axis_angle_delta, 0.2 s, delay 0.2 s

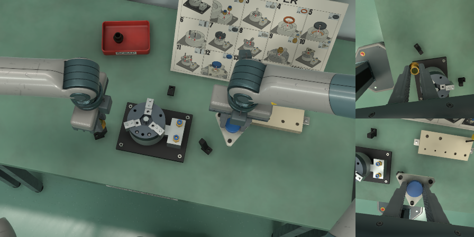R 502 -137 202, 0 0 -100, -8 -100 0, 37. L 472 188 180, -1 0 -100, 100 -8 -1, 20. Base. Camera 119 -40 1328, 32 3 -95, 13 -99 1

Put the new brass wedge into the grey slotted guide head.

right position: -0.1 -0.1 0.1; rotation: 0.97 -0.23 0.12 0.1; gripper: 0.0
left position: 4.2 -9.7 -1.1; rotation: -0.59 -0.81 0.01 0.5; gripper: 0.0
base: 0.0 0.0 0.0
